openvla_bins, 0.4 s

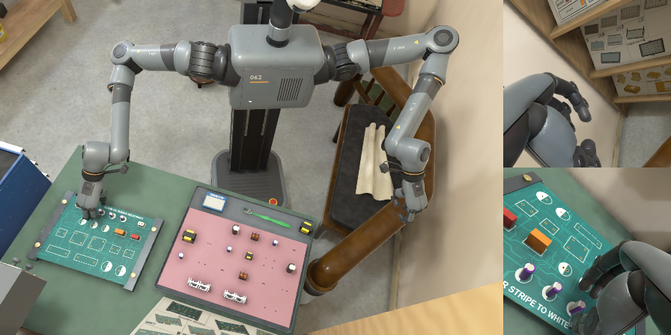R -516 140 1147, -13 49 86, -28 82 -50, 30, tips 17 23 123, 26 69 125, 6 70 125, -13 41 61. L 477 141 1096, -8 50 86, -36 -82 44, 11, tips 17 -28 107, 26 -65 109, 6 -44 75, -13 -40 66. Base. Camera 1164, 8 -49 -87

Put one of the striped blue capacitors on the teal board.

167 125 87 128 129 127 96 128 129 128 128 128 128 128 128 128 128 127 131 128 128 128 128 128 128 29 128 128 128 128 128 128 128 128 128 128 128 128 128 128 128
